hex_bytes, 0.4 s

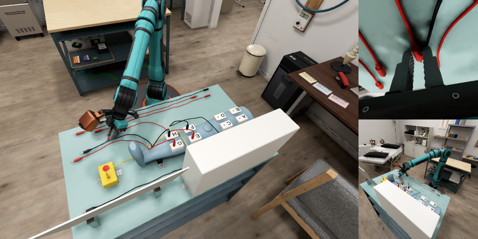R -277 783 494, -39 86 -33, 65 0 -76, 15. Base. Camera 1651, 5 79 61, 100 -7 0

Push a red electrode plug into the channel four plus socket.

7FF80080080280D7FFFFF800800800
